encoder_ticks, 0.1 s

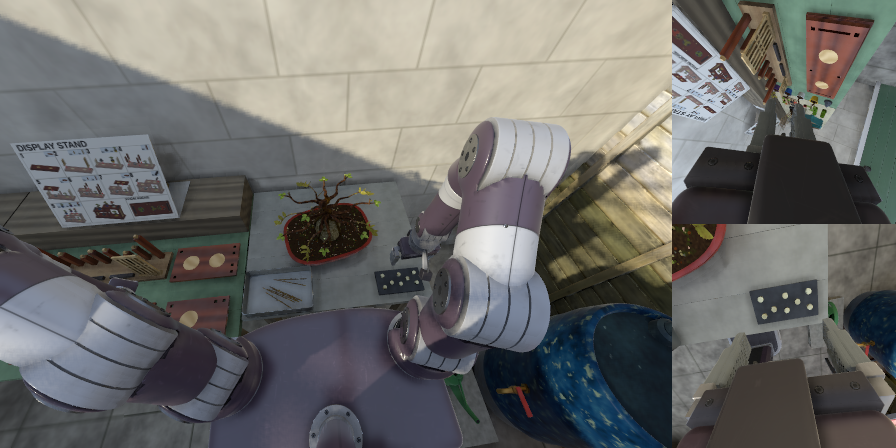R joints 21 3 44 123 -6 2 -15, 302 -282 209, 13 -5 -99, -1 -100 5, 94. L joints 55 13 27 136 0 -44 -160, 278 503 284, 42 61 -67, -90 34 -26, 22. Torso joints 806. Base. Camera 11 -11 889, 55 -8 -83, -15 -99 0
2286,2079,2549,3448,1982,2075,1883,94,2677,2200,2353,3598,2048,1547,231,22,806,0,0,2048

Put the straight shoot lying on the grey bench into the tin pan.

2285,2077,2551,3447,1980,2075,1886,94,2678,2200,2353,3598,2047,1547,231,22,806,0,6,2024
